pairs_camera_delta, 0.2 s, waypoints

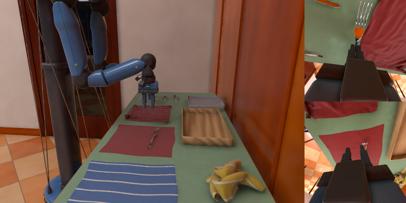R -18 24 1109, 1 96 29, 99 3 -13, 30. L -12 -28 1519, 1 96 29, -10 29 -95, 7. Base. Camera 468, -1 -96 -29

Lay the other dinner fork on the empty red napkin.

R: rotation rx=-0.1 ry=+0.0 rz=+0.0 | L: position x=+1 y=-2 z=-7 rotation rx=+0.0 ry=-3.4 rz=-1.0 grip=-2 | base forward=+0 left=+0 turn_left=+0.0
